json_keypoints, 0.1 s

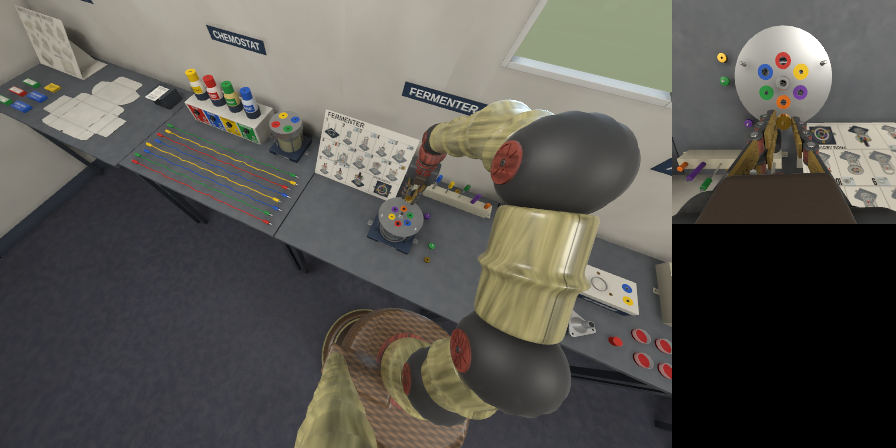R 580 150 987, -1 0 -100, 0 100 0, 24. Base. Camera 35 218 1722, 40 17 -90, 40 -92 0
{"arm": {"points": [581.4, 150.3, 1106.8, 580.3, 127.8, 986.9, 580.4, 171.7, 986.7]}, "base": [0.0, 0.0, 0.000]}

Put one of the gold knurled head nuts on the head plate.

{"arm": {"points": [581.7, 151.2, 1099.8, 580.8, 133.4, 979.9, 580.9, 167.7, 979.7]}}
